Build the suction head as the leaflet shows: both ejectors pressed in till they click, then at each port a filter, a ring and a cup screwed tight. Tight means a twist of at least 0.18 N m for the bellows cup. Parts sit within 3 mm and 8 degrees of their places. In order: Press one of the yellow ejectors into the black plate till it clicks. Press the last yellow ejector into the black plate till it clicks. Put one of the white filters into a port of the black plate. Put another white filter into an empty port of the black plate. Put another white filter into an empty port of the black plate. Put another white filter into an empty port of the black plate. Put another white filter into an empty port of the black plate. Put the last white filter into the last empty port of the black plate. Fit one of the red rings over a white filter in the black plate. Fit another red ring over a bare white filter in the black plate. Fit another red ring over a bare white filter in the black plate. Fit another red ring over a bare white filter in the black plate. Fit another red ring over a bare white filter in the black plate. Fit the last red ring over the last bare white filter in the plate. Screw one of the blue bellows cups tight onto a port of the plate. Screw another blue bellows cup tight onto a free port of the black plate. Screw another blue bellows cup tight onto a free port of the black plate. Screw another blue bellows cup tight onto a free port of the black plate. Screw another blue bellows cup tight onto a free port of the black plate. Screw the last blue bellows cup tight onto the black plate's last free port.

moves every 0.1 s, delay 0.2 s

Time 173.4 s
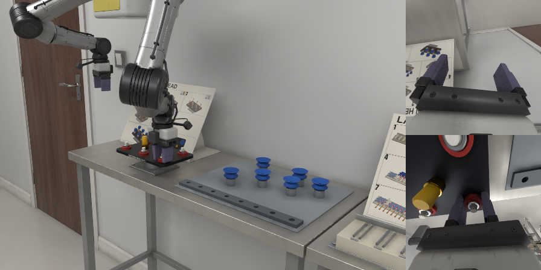C515 R466613568500600500574500433032e463541491 L389573688500600500450500586094e339502628

hold
hold
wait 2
R501488499500500500520
R504476498
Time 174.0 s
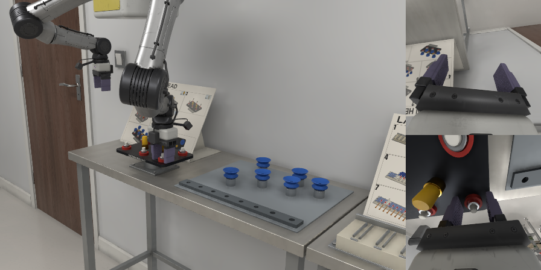C515 R466613568500600500574500433048e463541491 L389573688500600500450500586094e339502628

R517472495
R532476491
R544488488
R549499486
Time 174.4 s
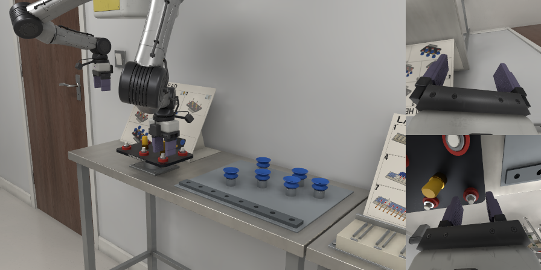C515 R468606567500600500574500432049e464539488 L389573688500600500450500586094e339502628

R551505485
R551505485e537494489
R551505485
R551505485
